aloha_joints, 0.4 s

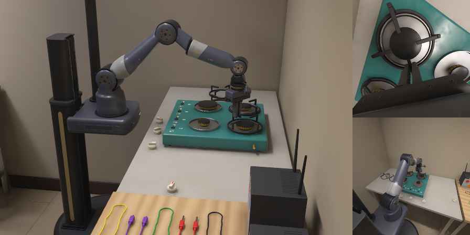R joints 6 57 51 0 72 39, 658 -68 950, 0 0 -100, -71 -71 0, 8. Torso joints 522. Base. Camera 634 -1807 1650, -13 91 -38, 99 14 0
[0.113, 0.987, 0.886, -0.001, 1.264, 0.675, 0.07, 0.522, 0.000, 0.000, 0.000]

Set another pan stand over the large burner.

[0.113, 0.994, 0.894, -0.003, 1.247, 0.676, 0.00, 0.522, 0.000, 0.000, 0.000]
